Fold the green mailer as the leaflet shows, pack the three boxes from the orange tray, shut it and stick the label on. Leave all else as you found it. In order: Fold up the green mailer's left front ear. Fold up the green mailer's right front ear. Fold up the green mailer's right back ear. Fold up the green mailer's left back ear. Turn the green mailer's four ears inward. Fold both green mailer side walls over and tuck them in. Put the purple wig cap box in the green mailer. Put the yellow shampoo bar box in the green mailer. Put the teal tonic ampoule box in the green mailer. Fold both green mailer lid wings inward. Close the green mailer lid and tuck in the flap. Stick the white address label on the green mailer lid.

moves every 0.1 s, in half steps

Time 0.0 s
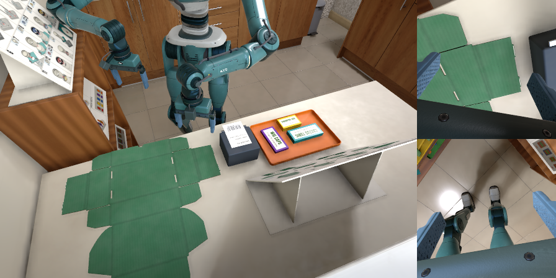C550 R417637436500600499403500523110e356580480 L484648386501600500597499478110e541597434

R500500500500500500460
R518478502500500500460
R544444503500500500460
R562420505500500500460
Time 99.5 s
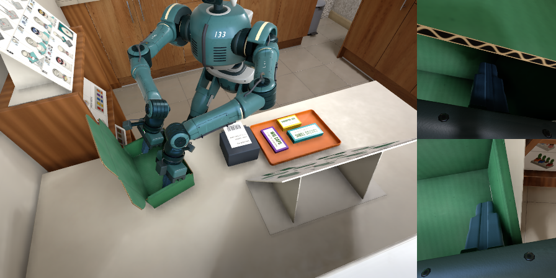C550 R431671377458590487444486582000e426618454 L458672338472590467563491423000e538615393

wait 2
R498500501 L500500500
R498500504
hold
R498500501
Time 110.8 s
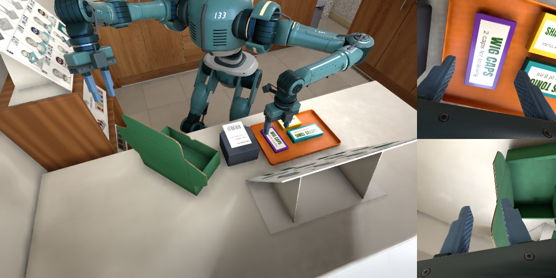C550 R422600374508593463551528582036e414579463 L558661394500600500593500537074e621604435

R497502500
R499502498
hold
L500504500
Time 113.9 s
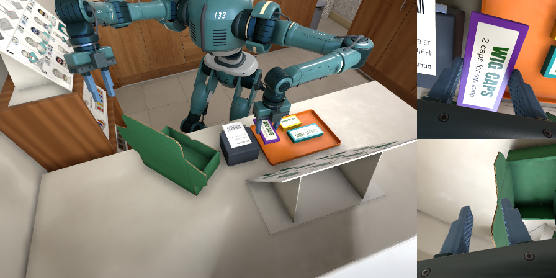C550 R422600374507593463550529582036e414580463 L544653387500600500598500521056e613600423

L381458447500544500500e402446400
L376478446500550503500
L375492444500552503500
L373504445500550500500
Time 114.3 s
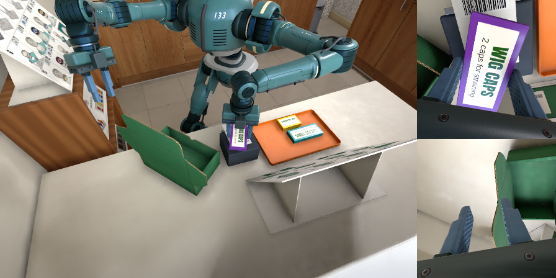C550 R422600374507593463550529582036e414580463 L517649375500600501599500484056e590590404

L370504448498550501500
L368506466498540501500
L365506486498530501500
L361508501498524501500e372498483
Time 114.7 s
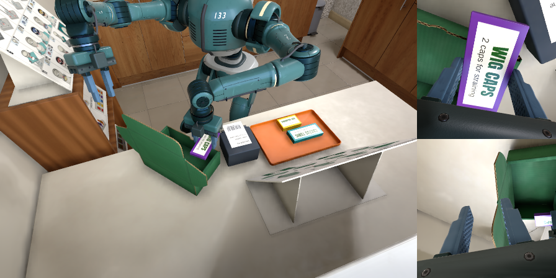C550 R422600374507593463550529582036e414580463 L488650369501600501591499458056e562589394

L364510508500518503500e372504493
L369524512500516503500e375514503
L382546513498514501500
L425584504498508501500
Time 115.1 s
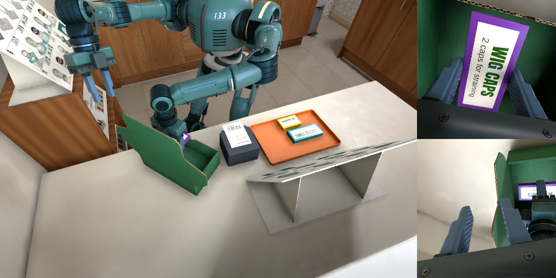C550 R422601374507593463550529582036e414580463 L462657372500600500585500447056e535592394

L469612498
L495592493
L500552497
L502528499
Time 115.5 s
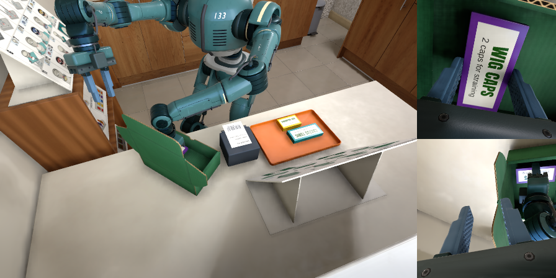C550 R422600374507593463550529582036e414580463 L460673372500600500585500447056e529601395

L502524499
L502516499
hold
hold
L500502500500500500518
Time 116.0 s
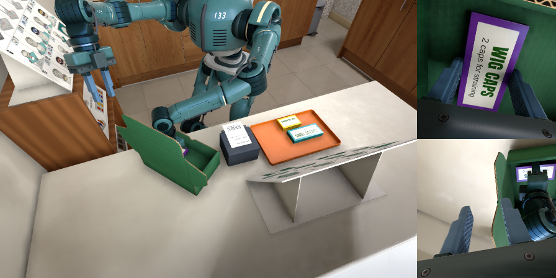C550 R422600374507593463550529582036e414580463 L460676371500600500585500447056e529603395

hold
hold
hold
hold
hold
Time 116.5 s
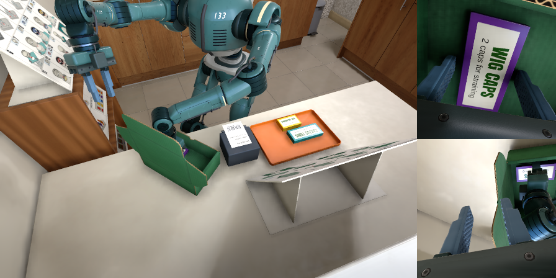C550 R422600374507593463550529582036e414580463 L460676371500600500585500447074e529603395

L502468499
L502412499
L519380499
L554390501502496499500
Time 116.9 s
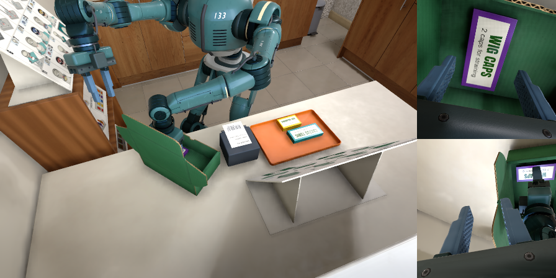C550 R422600374507593463550529582036e414580463 L461661371500600500585500447074e532595394

L593424500503490498500e593452490
L622464499503486498500e617472493
L639488502505486497500e633490501
L644498503505486497500e634498513
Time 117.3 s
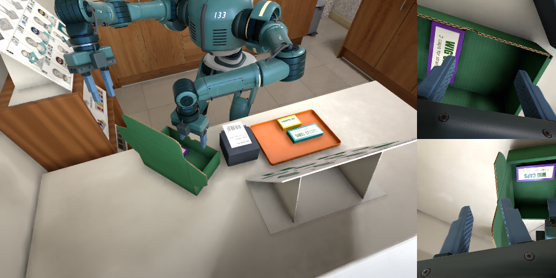C550 R422600374507593463550529582036e414579463 L485650371501600502589500455074e556589393

L642498514506480498500e629502523
L636496533508474497500e629502536
L634498550509468496500
L628500563511464495500
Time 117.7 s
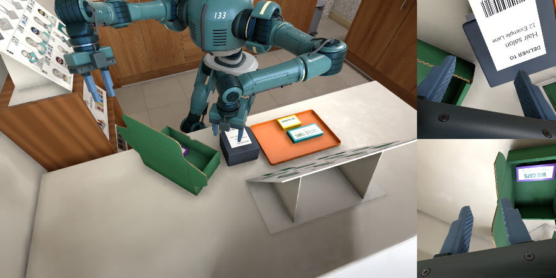C550 R422600374507593463550529582036e414580463 L515649378501600506596501472074e584589400

L624500571512462496500
L624500574512460499500
L624502571512462499500
L624506571513462498500
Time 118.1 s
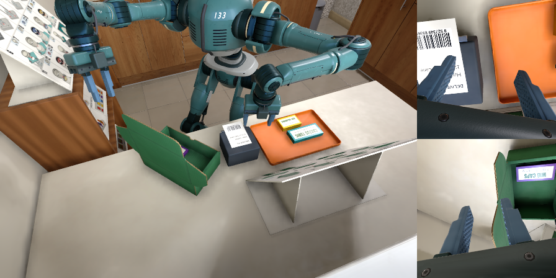C550 R422600374507593463550528582036e414580463 L541649393499599514600501500074e609597418

L623510572512464499500
L620514572510466500500e571558638
L615532568510468500500e553552641
L604560561510472500500e536530634
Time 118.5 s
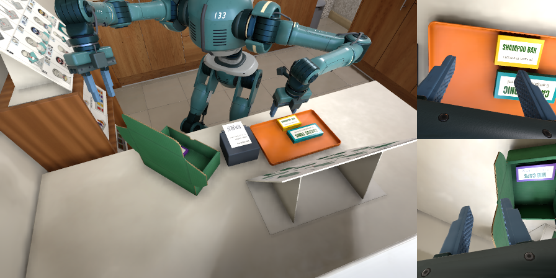C550 R422600374507593463550529582036e414580463 L567653408493598520597502525074e625609447

L577560546507480500500e519514602
L538532522
hold
hold
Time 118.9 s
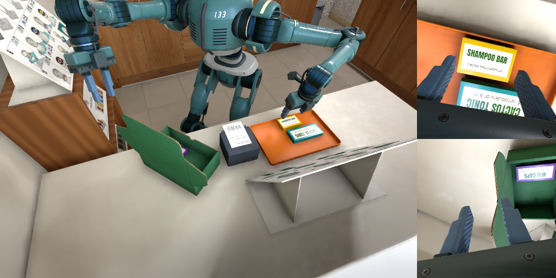C550 R422600374507593463550529582036e413579463 L577661414491597523594501534074e627611461

hold
L500508500500500500525
L500518500
L500522500
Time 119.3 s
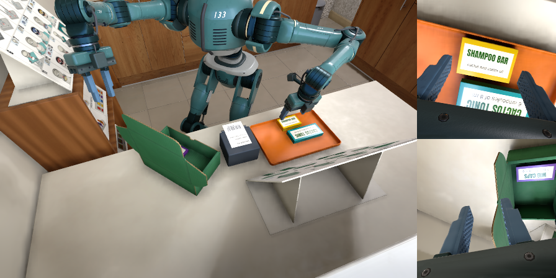C550 R422600374507593463550529582036e413579463 L577662414491597523594501534087e627610461

L500520500
L501522502
L501522502
L501526502
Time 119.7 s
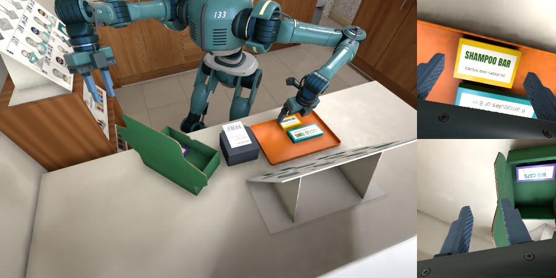C550 R422600374507593463550529582036e413579463 L577667414491597523594501534099e628610461

L500532500
L500534500
L500532500e499504496
L500520500
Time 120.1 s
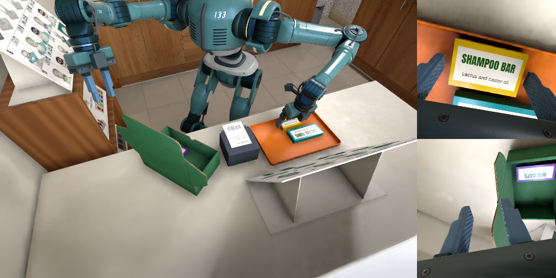C550 R422600374507593463550529582036e414579463 L577674414491597523594500534099e628609460

hold
hold
hold
L500500500500500500481
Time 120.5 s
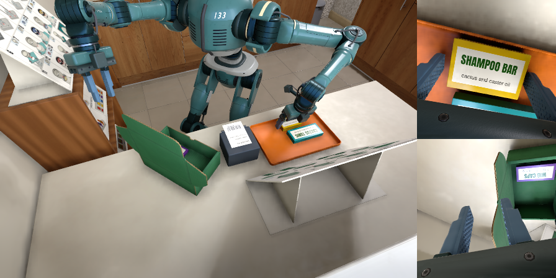C550 R422600374507593463550529582036e414580463 L577675414491597523594501534099e628610460

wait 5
L500500500500500500496
hold
hold
hold
hold
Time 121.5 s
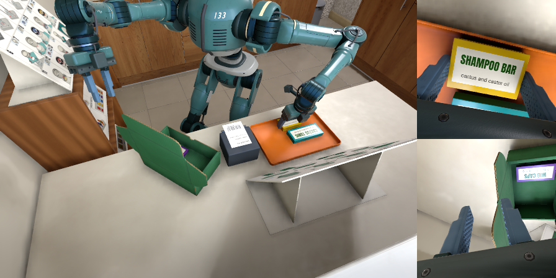C550 R422600374507593463550529582036e414580463 L577675414491597523594501534083e628610460

L492448496
L479400488500496500500e496500481
L450402471500490497500e490498441
L420426453502484499500
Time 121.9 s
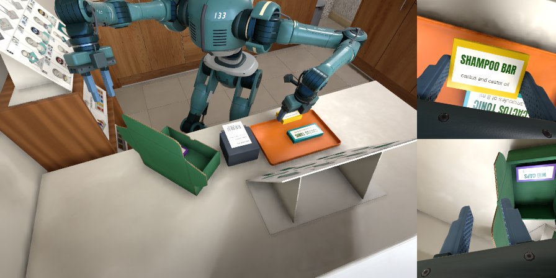C550 R422600374507593463550529582036e414580463 L572660411491597522593500537083e627610455

L401444440500482500500
L394456438500480500500
L390470435500476500500
L389482434500474503500
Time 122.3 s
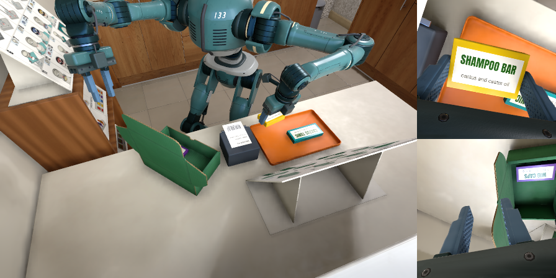C550 R422600374507593463550529582036e414579463 L550650398489597521586499551083e617602429

L389492434500474503500
L387498433498474501500
L387502433498474501500e409468417
L387502433498472501500
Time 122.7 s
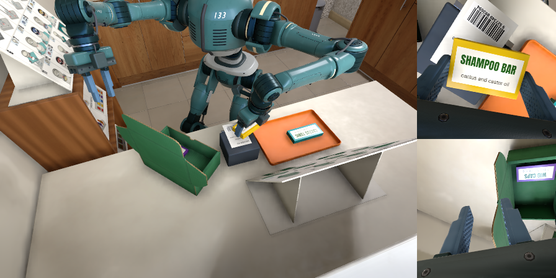C550 R422600374507593463550529582036e414579463 L526649384484597519575499566083e600595410

L386502436498474501500
L383504443498476501500
L380504462498480501500
L374504481498484501500e393486463
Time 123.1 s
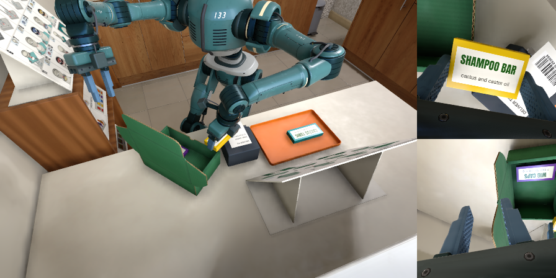C550 R422600374507593463550529582036e414579463 L500650373481597516562499578083e578592397

L372504495498488501500
L372506500498488501500
L374516501498490501500
L382530500498490501500
